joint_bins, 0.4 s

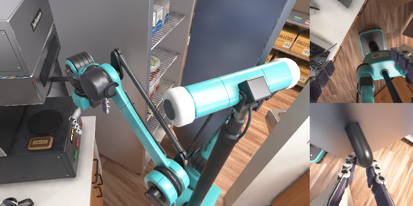R joints 100 31 97 27 105 -117, 42 -734 1239, 47 17 -86, 34 -94 0, 19. L joints -7 3 53 0 90 7, 407 132 1493, 0 0 -100, 0 -100 0, 116. Torso joints 254. Camera -58 428 2136, 39 -58 -71, -79 -60 6

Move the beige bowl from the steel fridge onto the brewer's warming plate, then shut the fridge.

129 131 126 127 129 127 131 128 128 128 128 128 128 255 128
